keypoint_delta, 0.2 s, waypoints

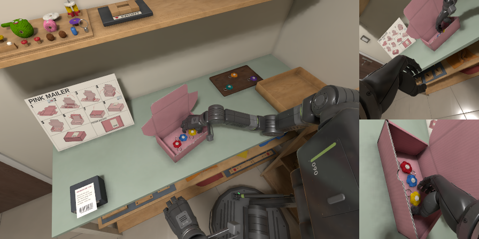R 34 793 506, 4 98 20, -99 1 15, 57, tips 15 12 124, 22 87 126, 4 82 125, -13 82 122, -27 84 110. L -16 657 94, -7 99 13, 47 14 -87, 40, tips 15 -20 124, 21 -74 125, 4 -75 126, -12 -75 121, -28 -76 110. Base. Camera 1640, -4 80 60, 100 4 0

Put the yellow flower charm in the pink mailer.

R499462500496501501505501500t500500500i499495499r500500500l500499500 L500500500502501496497499504t500500500i500500500m500501500r500500500l500500500 B500500500
